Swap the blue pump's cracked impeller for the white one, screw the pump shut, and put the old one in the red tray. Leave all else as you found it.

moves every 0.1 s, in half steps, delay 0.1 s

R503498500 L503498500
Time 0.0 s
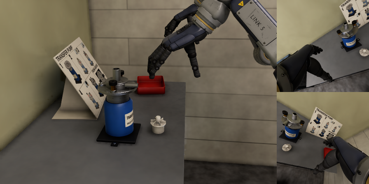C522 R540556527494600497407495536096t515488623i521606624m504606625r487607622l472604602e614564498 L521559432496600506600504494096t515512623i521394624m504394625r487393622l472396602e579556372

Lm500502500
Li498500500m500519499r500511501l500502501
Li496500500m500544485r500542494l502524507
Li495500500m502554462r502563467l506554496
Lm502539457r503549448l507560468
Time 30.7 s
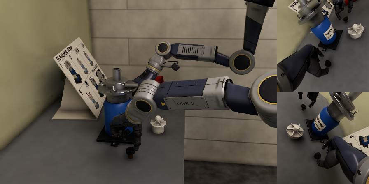C522 R502620520497600505418500442029t515516624i515578626m506544574r490540566l478540559e595575512 L489620447502600507563505422029t515484624i515423625m506457574r490459566l479461559e565556377

Lt500521500i505481500m498475542
Lt500523498i506478498m499451542
Lt500517498i506485498m500451527
Lm502465507
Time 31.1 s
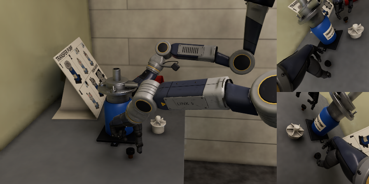C522 R502620520497600505418500442029t515516624i515578626m506544574r490540566l479539560e595575512 L489620447502600507563505422082t515507624i521399625m504422622r490460566l479461560e565556377

Lm502481500
hold
Lm500495500
hold
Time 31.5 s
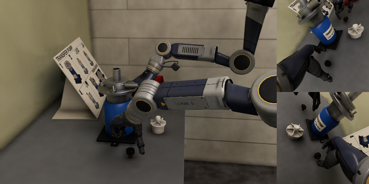C522 R502620520497600505418500442029t515516624i515578626m506544574r490540566l479539560e595575512 L489620447502600507563505422096t515512623i524395624m507394625r490460566l479461560e565556377

hold
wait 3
R504486501503496503500 L501484501t500490502i500507501m500505500
R509472503506492505500 L500466503499498501500t500483502i500514501m500512500e491486489
R511458502507488507500 L500444506497494500500t500485501i500513500m500512500e487478485
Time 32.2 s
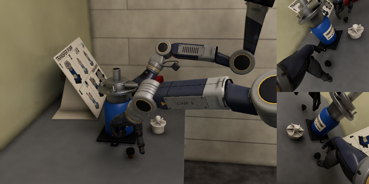C522 R502619520496600506419500441029t515516624i515578626m506544574r490540566l479539560e596575512 L489619447502600507563505422096t515510623i524397625m506395625r490460566l479461560e565556377

R513446504509486508500 L500426508497492500500t500489500i500511500m500512500e484474485
R516434507512482511500 L498414517497492500500t500490500i500512500m500512500e478472488
R519430507513480512500 L497406524497492500500t500494500i500506500m500512500e467468494
R519428507510480512500 L494404533497490500500t500495500i500505500m500505500e460466501
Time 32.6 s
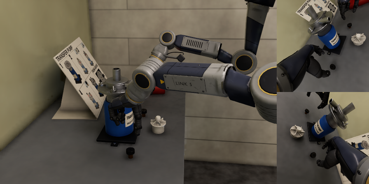C522 R504606522486598513427499431029t515517624i516578626m506544574r490540566l479539560e598576513 L488601449501600505567503426060t515490625i524417626m506413625r490460566l479461560e560549373

R517430505510480512500 L493408537499490499500t500497500i500503500m500505500e455462510
R514438505512482511500 L491412544499490499500t500497500e448460517
R513448507509486508500 L489414550499490501500t500497500i500502500e446458526
R510462504506490505500 L488416554499490501500t500499500e443456534
